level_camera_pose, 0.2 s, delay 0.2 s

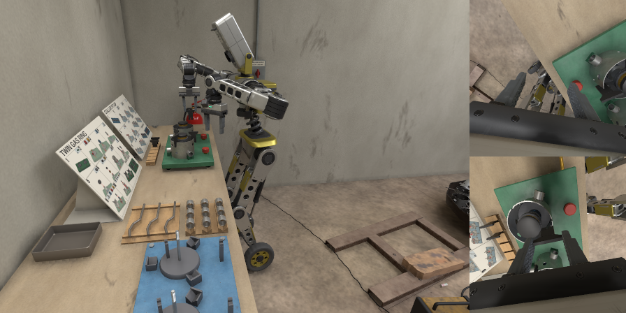R -242 348 1459, -1 100 0, 99 1 15, 47. L -87 366 1149, 0 100 0, -82 0 58, 71. Base. Camera 571, 0 40 92, 100 -1 0
R439587615499600500599501515047 L478592537500600500418500558071 B500500500

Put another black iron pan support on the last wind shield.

R442595616500600500599500515037
